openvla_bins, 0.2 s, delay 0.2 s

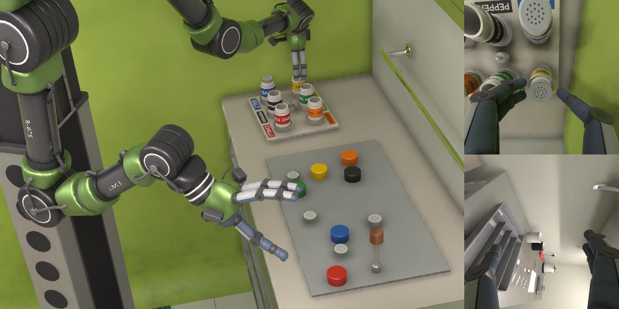R 90 117 1298, 93 30 -24, 9 -77 -63, 126, tips 0 -75 146, 12 74 147, -12 74 147. L 203 -258 2358, 10 82 57, -6 -56 82, 47, tips 0 32 145, 12 -31 146, -12 -32 146. Base. Camera 1246, -10 -82 -57

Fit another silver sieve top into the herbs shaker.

128 128 128 128 128 128 255 128 128 128 128 128 128 128 128 128 124 139 97 130 142 138 95 128 128 128 128 128 128 128 128 128 128 128 128
